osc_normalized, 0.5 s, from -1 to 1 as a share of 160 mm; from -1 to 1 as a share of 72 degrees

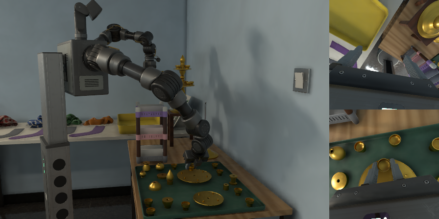R 439 -472 39, 17 62 -76, 96 -27 0, 32. L 587 243 438, 0 0 -100, 0 -100 0, 110. Base. Camera -355 -1553 545, 50 85 -16, 86 -51 0

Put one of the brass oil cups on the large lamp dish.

[0.002, 0.003, -0.003, 0.000, 0.000, 0.000, 0.24, 0.000, 0.000, 0.000, 0.000, 0.000, 0.000, -1.00, 0.000, 0.000, 0.000]
